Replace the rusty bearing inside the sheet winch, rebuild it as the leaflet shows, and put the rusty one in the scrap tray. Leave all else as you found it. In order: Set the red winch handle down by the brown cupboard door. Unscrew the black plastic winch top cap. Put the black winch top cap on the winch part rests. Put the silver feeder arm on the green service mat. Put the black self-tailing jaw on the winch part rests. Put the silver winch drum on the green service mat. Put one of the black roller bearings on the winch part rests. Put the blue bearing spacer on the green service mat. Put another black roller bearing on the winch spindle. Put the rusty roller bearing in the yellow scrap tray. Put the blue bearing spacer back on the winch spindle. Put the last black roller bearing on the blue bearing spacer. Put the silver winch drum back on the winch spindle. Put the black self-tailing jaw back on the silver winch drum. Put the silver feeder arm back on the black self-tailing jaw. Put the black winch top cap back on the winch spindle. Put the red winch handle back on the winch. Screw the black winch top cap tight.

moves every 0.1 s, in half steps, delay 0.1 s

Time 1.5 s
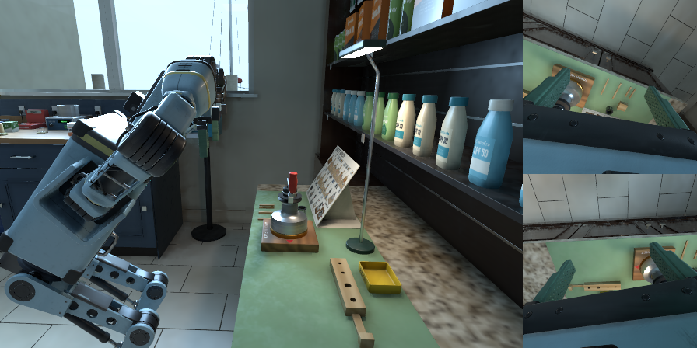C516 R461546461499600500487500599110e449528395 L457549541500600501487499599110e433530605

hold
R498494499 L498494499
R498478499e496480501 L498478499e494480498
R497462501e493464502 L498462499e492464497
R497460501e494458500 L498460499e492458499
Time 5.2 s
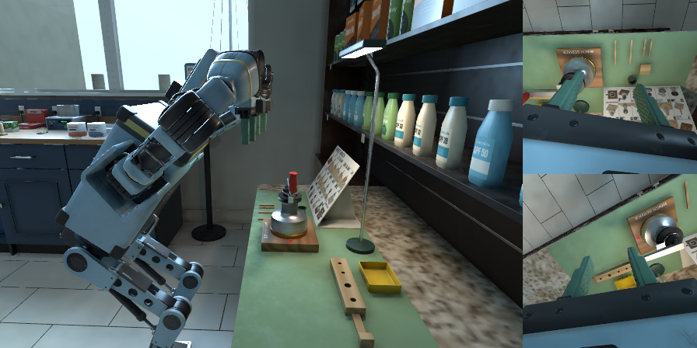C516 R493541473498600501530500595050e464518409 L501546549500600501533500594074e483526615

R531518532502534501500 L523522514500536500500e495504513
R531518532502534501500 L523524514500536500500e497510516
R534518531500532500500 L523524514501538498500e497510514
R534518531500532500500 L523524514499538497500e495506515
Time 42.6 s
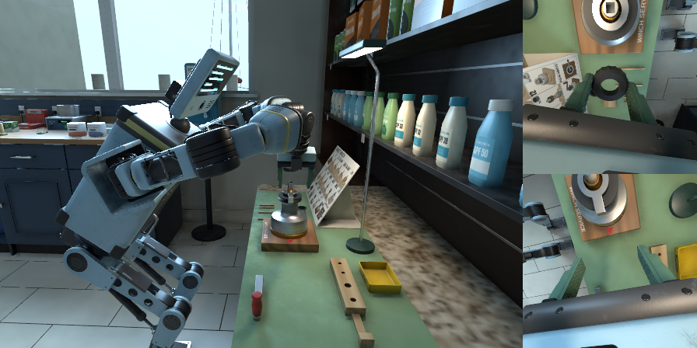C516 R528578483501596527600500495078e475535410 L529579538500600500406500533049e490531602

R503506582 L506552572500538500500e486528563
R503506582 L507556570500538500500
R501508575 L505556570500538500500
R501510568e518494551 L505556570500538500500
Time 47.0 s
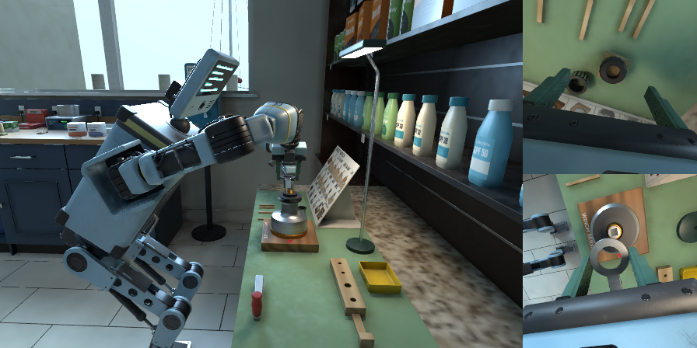C516 R524579502501598522600500497053e483531428 L533617588500600500492500600110e475555639

R474544442494500500500 L495428441502536501500
R476554447492500499500 L493436430502536501500
R478560454491500501500 L494444421499536502500
R479562457491500501500 L492448419499536502500
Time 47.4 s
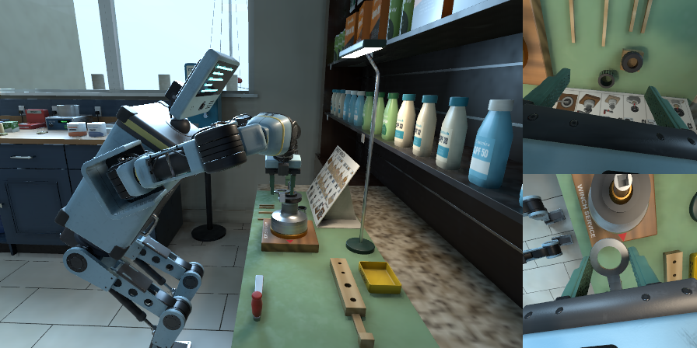C516 R518589490501599517600500496053e479534417 L532602574500600501520499598110e479548633

R481564457491500501500 L493452417500536500500
R480564459492500499500 L494452415500536500500e530472439
R479566459492500499500e488518473 L494452415500536500500e527470435
R479564457493500502500e488518474 L493452417500536500500e523470436
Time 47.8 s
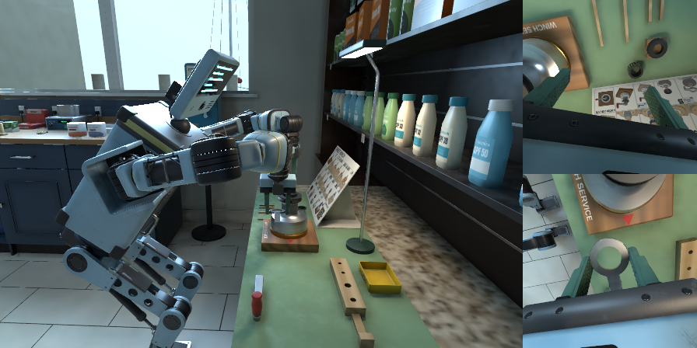C516 R514603481500599510600500497053e477539410 L530591556500600501545500589110e486543621

R481562457493500502500 L491454416500538500500e521476433
R480564459492500499500 L492458414500536500500e519476428
R482564460492500499500 L493470411500536500500
R482564460491500501500 L492480408500536500500
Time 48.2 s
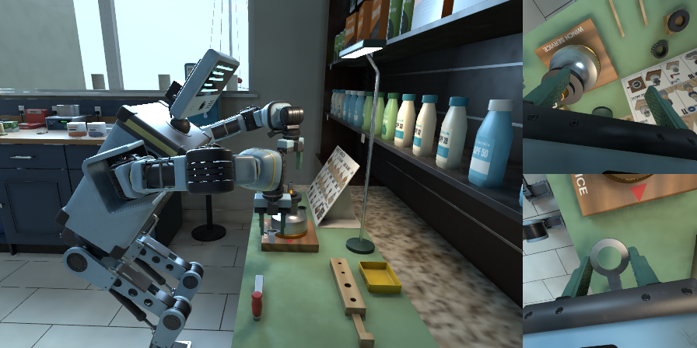C516 R510617472500600505600500497053e474543405 L529581538500600501568500573110e491537607

R486562468494502500500 L493494406500536500500
R488560479496502501500 L494504409498532499500
R493548489 L494508426498520499500e505498436
R499534496 L495508447e501496456
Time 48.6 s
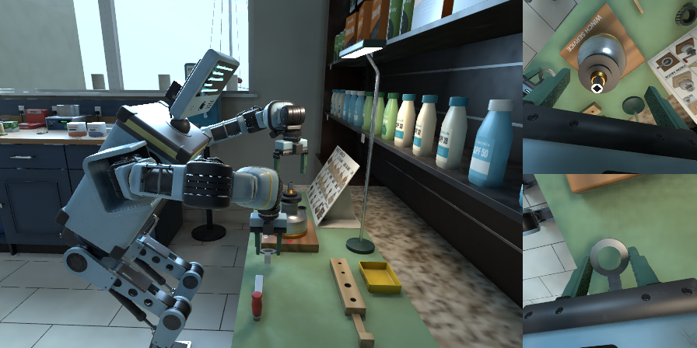C516 R506631466499600500600501496053e473550402 L527581518500600501584500554110e495537589

R500518500 L497504473500502500500
L499502491
hold
hold
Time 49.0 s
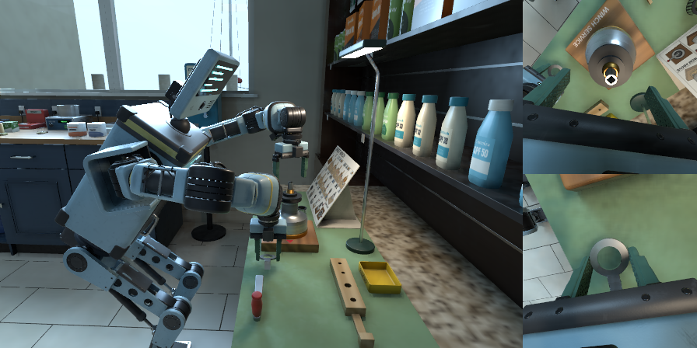C516 R507634465499600500600501496053e474552402 L527581513500600501585500552110e495536582

R500512500 L501522503498498499500
R499526502499500497500 L503548503
R499528502 L503566503498498499500
R500520500 L502570501
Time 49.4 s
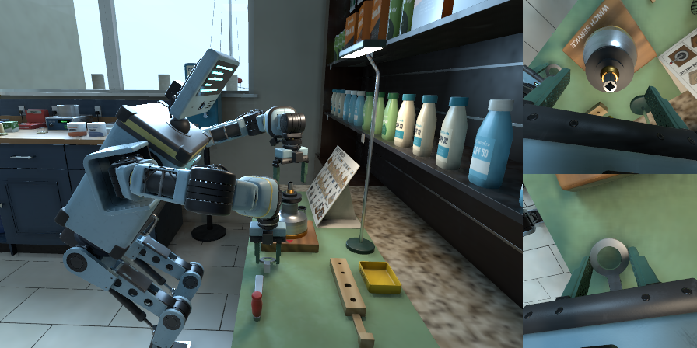C516 R506638466500600500600500496053e474554403 L527588513500600500585500553110e496539583

R500510500 L501558498
L501540498500500500460
L500522500500500500460
L499508502500500500460
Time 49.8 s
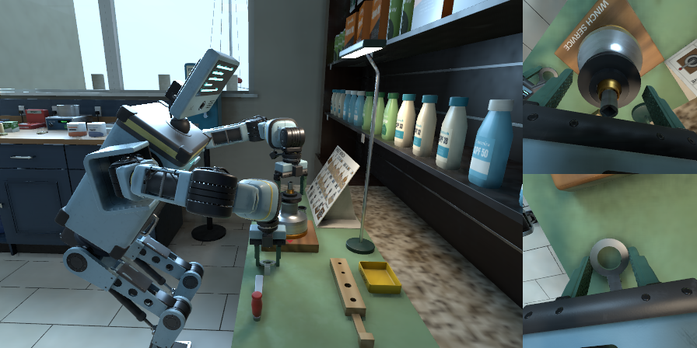C516 R506640466501600500600499496053e475555403 L527599513500600499584500554096e497546585

L500502500500500500460
L502502501500500500490
L502500501501500498490
L502500501501500498490e500494500
Re500494500 Le500492500
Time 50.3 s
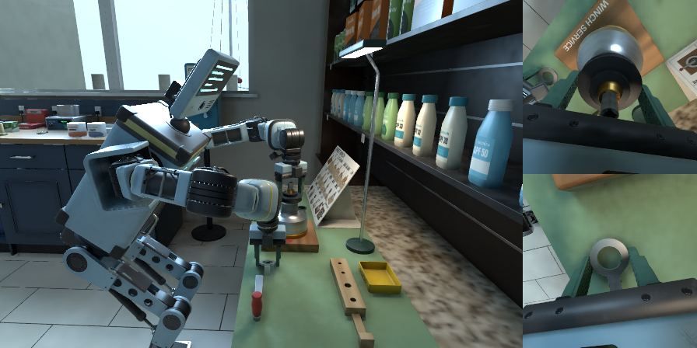C516 R506640466501600500600499496053e475555403 L527599513500600500585500553085e497546585

L502502501500500500500
hold
hold
R502500501500502500519 L502480501
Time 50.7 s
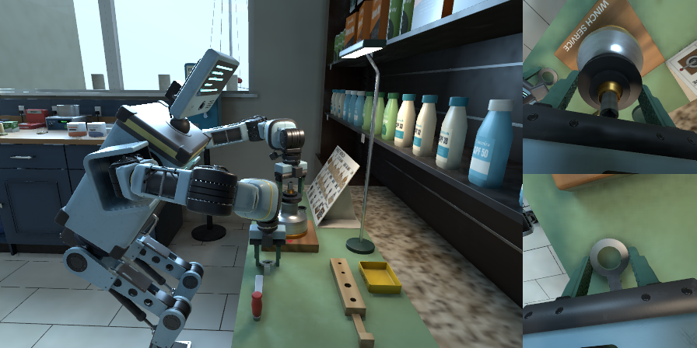C516 R506640466501600500600499496053e475554403 L527599513500600499585500553085e497546585

L500456500
R500498500 L499432502
R500492500 L499422502500502500500
R501474498 L497422509500510500500e487456502
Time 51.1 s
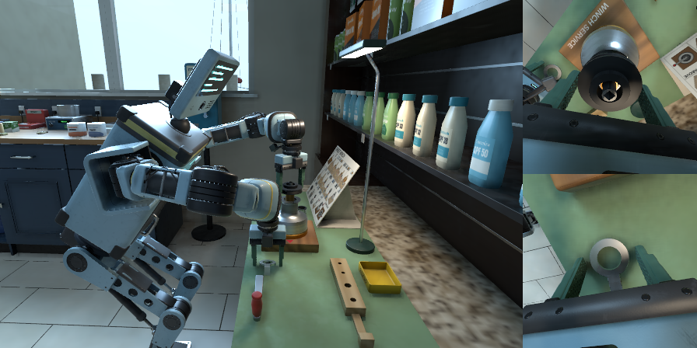C516 R506639466500600500600500495072e475554403 L527589513500600499585500553085e496542584

R500454500502502501534 L493430519500520500500
R499434502509512499500 L487450544500526500500
R501422504516522497500e469470474 L481476567500532500500
R502420507520528498500e467470474 L477494579500534500500
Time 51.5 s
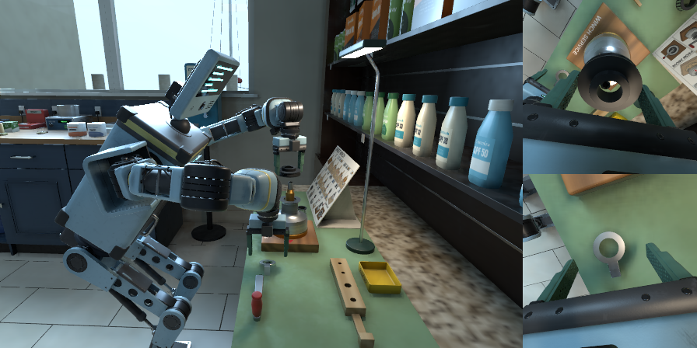C516 R507628466502600504599499489106e472551401 L525577520500600499592500540085e494535588

R503420510520530497500e465474473 L477504579502534501500
R503424510520530497500e466478475 L478520575502534501500
R504424512519530494500 L479532571500532500500
R507422517520530492500 L482544564500532500500
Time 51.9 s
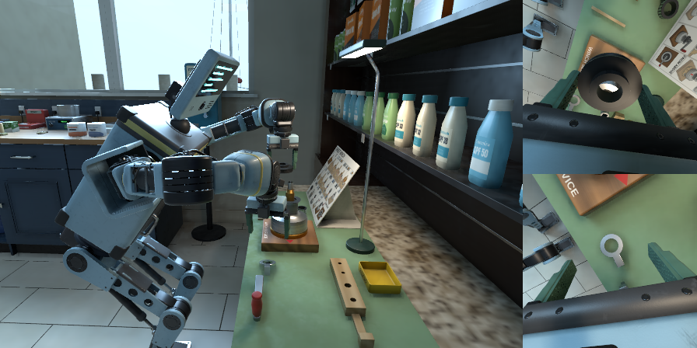C516 R507611468507598518594500467106e465545395 L520579537501600500599500515085e491537605

R507426522520530492500 L485558556502534501500
R508428524518530491500 L487566548502534501500
R510430531516530491500 L489570545500532500500e486536546
R513434541517530489500e502486505 L487570542500532500500e484534545
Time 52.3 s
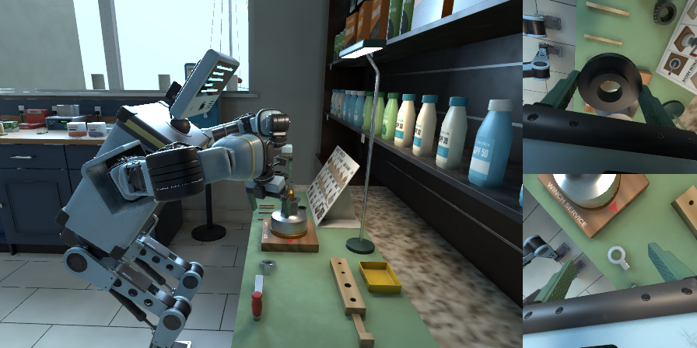C516 R509597472517594528586499449106e460541392 L517590547500600500600500492085e488546619

R516442550517530487500e514492514 L487570542500534500500e483536543
R519458560517530487500e523484525 L490572541500534500500e480538540
R523472567515530486500e534486535 L490570541500532500500e479536537
R522492571514530484500e546500544 L489572537500532500500e480536533
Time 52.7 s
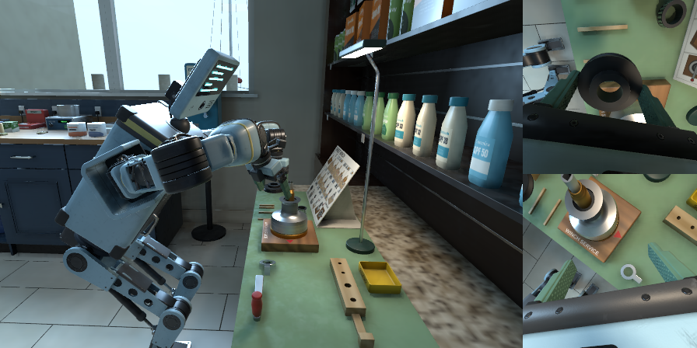C516 R513584485535588534570500428106e462537395 L514607557500600499594500465085e484554628

R522508571514530484500 L491576531500534500500e482536528
R522520569514530484500 L495576521501532498500
R522528565512526485500 L497574516501528498500
R517530555508518490500 L499562510500518500500
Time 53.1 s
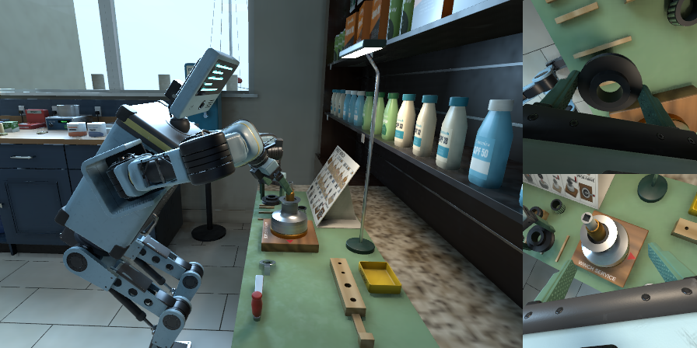C516 R518586500552579531552499415106e473537406 L512624563501600500582499443085e480561634

R511526542504508495500 L499546504
R505516523 L500524500
R502506507
R500500500
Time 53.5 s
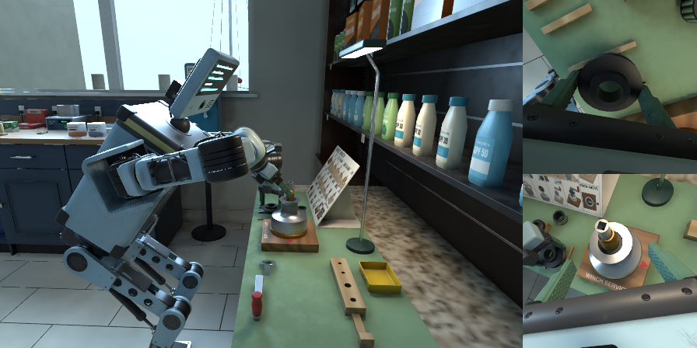C516 R520590507557577530547500412106e480539415 L512632564500600499579500439085e480567634

L500500500
R502502501500502500500 L498502499
R515516505 L497514497
R528532512502502501500e514518515 L496526494502500501500
R536546517502502501500e518524521 L498528495e507508492
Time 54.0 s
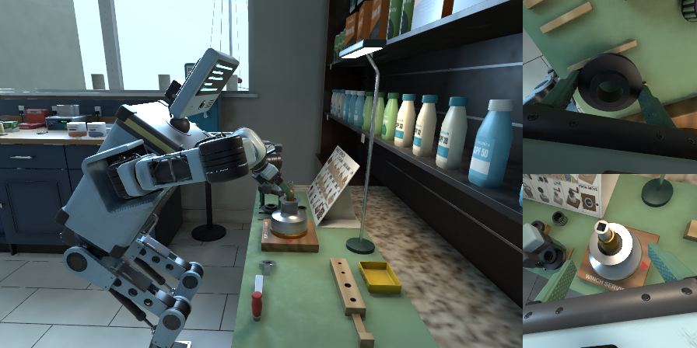C516 R521591507557576530546499411106e481540416 L512633564500600499579499439085e480567634

R540550520e522528529 L499520497
R532542518 L500510500
R521530512500500500460
R513516507500500500460
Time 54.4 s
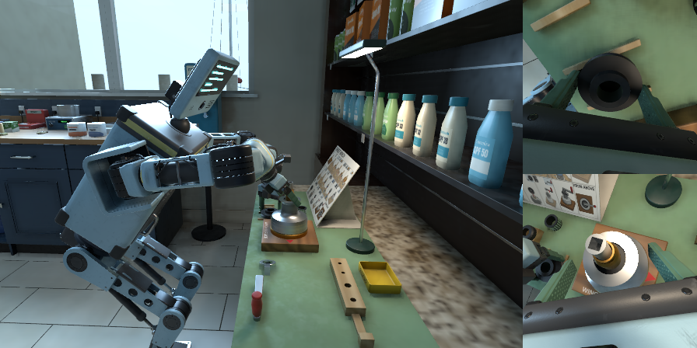C516 R529601511557576529546500411106e485545421 L512637563500600500579500439085e481568633

R506506502500500500460
R502502501500500500460
R501502498500500500490
R500502500500500500490
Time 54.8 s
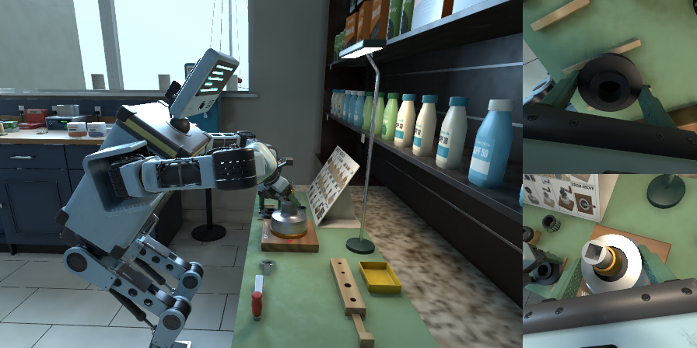C516 R530604512557577529546500411079e486547422 L512637563500600500579501439085e481568633

R500502500500500500490
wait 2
R501480498 L500504500500500500519
R501456498
R502426501e487454495 L500502500
R498412499 L500494500
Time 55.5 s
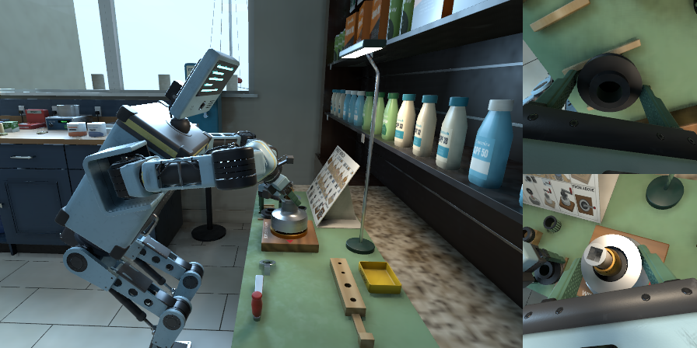C516 R531600512557577529546500411079e485545422 L512638563499600501579501439099e481569633

R498410499 L500474500
R498414499 L498456499501502498500
R498416499e485460501 L500444500504514495500
R498414499e483458500 L501442503509526493466
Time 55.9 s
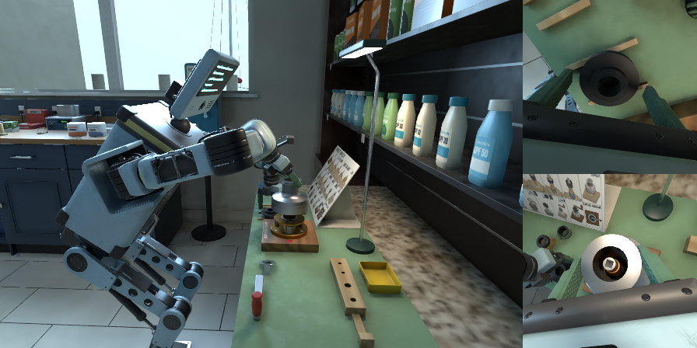C516 R531582512557577529546500411079e482536422 L512633563500600501579500438104e481567633

R498416499e485462505 L502442501510530491500
R500418494501502498500e486468504 L503446497510532489500
R502422475501506498500e488488487 L504450495510532489500
R502432452501508498500e485500471 L502450494510532489500
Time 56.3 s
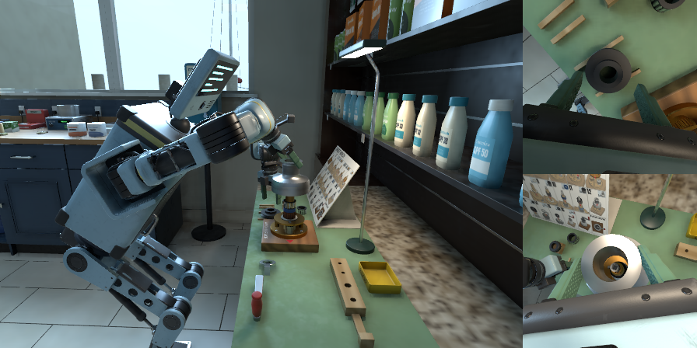C516 R530565511557577529545500411079e479528422 L512621563508599506564500423070e482560632

R503458425500508500500e475506451 L503448492509534486500
R505478408500508500500e464510434 L504448489507534486500
R505494400500508500500e459516430 L505450485507532486500
R505504400501508498500e456520432 L506452483505532485500
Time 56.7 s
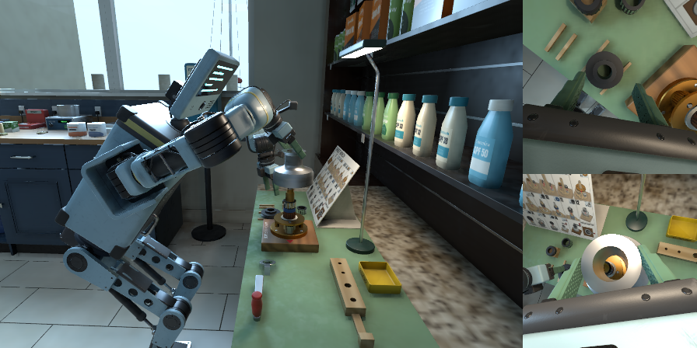C516 R531555497559577526540500408079e474529412 L513609561520598510543500410070e482554631

R504518404501508498500 L505452479505532487500
R502530410500510500500 L505452474503532486500
R504546417500510500500 L506456470503532484500
R504558423500508500500 L506460466502532484500
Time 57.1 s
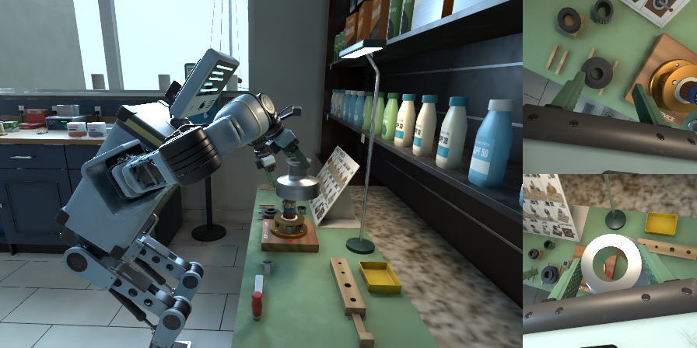C516 R532560476561576522534501406079e465535398 L515599557532595507520500402070e482548629

R502564427500508500500 L506466460501532485500
R501566430500508500500e459536460 L508470454499532485500e506482483
R503566431500508500500e459536465 L506476451499532485500
R501566430500508500500e460536469 L505482449499534485500
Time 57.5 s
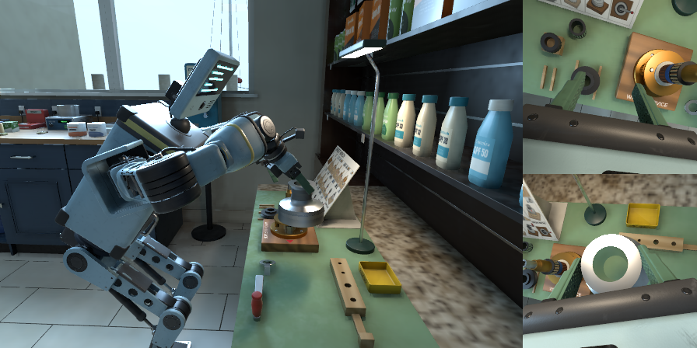C516 R533574460562576519528501404079e456545388 L516591548543590498496500400070e484544626

R502568429500510500500e457534470 L507488445497534484500
R501568430500510500500 L505494444495532485500
R503566431500508500500 L505498444495532485500
R502564433500508500500 L505502444495532485500
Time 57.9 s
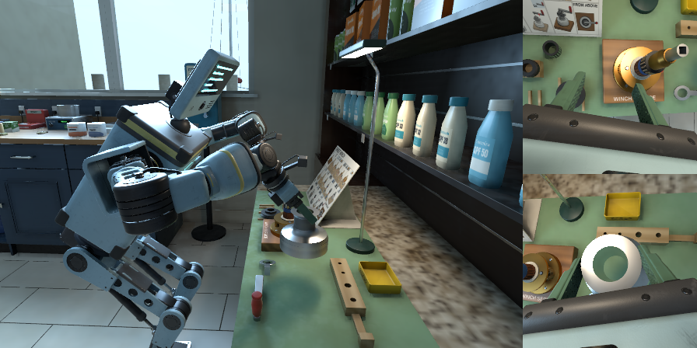C516 R534590445563577515522501402079e447553381 L518589536551585485471500404070e486544622

R500568439500508500500 L505508444493532485500
R501570449498508499500 L505510444492530487500
R501560468 L503514448494520492500
R500542487 L503514456497508497500
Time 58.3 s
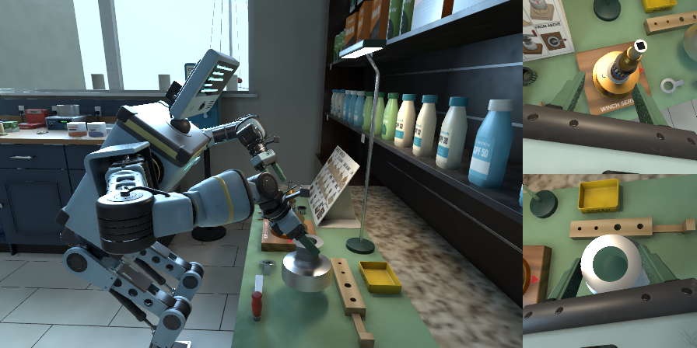C516 R534605432563577511516500401079e440559377 L519590524554578469449501414070e488548619

R499520497e498502499 L500510475498502499500
Re500492500
hold
hold
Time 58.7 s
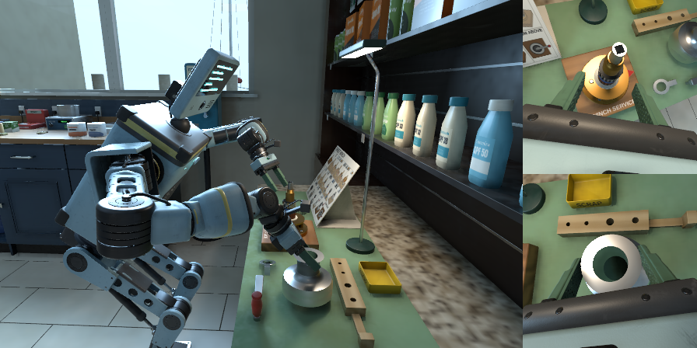C516 R534612430564577510515500401079e440560377 L519592518554577465446500416070e491549615

L500498500
hold
hold
R497494501
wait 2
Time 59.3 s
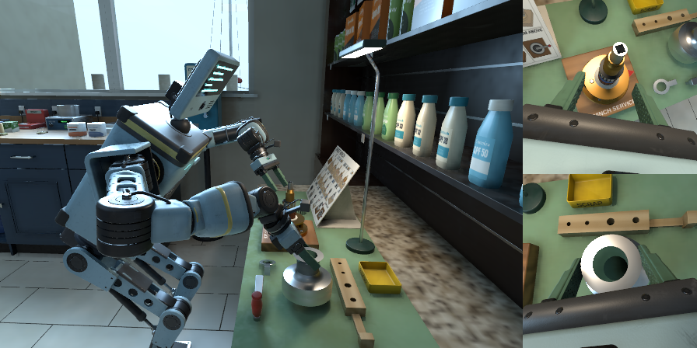C516 R534612430563577510515500401079e440560377 L519592518554577465446500416070e491550615

hold
R500510500 L512516491
R500522500503498499500 L524534481
R500526500 L534548476e512520477
R500516500 L536550475e512522479
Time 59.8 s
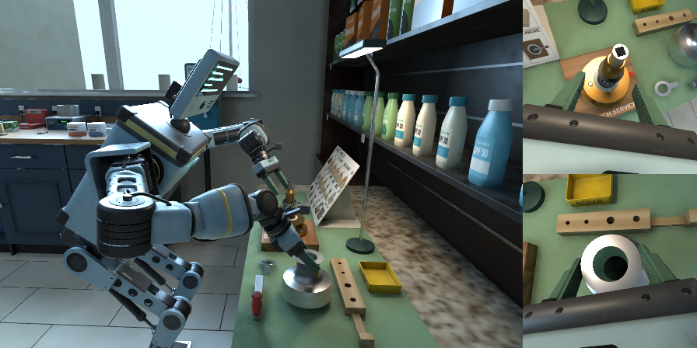C516 R534614430564576511516501401079e440561377 L522596516554577466446500416070e492552613

R498506499 L528542480e510522478
R498500499 L519530488500500500460e507520487
L511514493500502500460
L504506499500500500460
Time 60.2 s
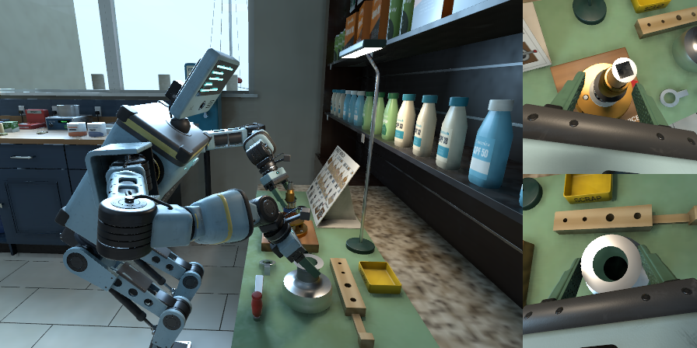C516 R535617430564576511516501401079e440562377 L528605512554577465446500416067e494556608

L500500500500500500460
L498500499500500500490
L500500500500500500490
L500500500500500500490
hold
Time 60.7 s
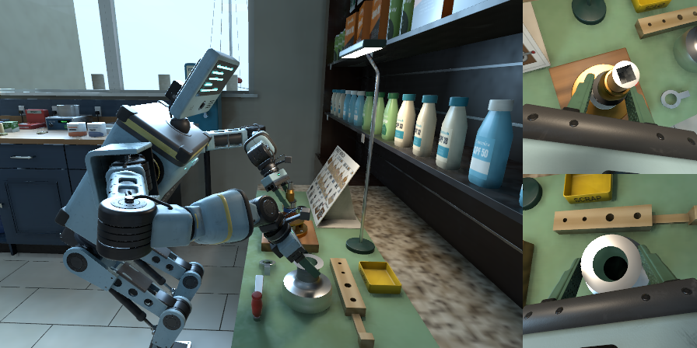C516 R534617430564576511516501401079e440562377 L529605512554577465446500416044e494557608

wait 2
R499498502500500500520 L500476500
L500448500
R498498499 L500426500
R498496499 L498418499
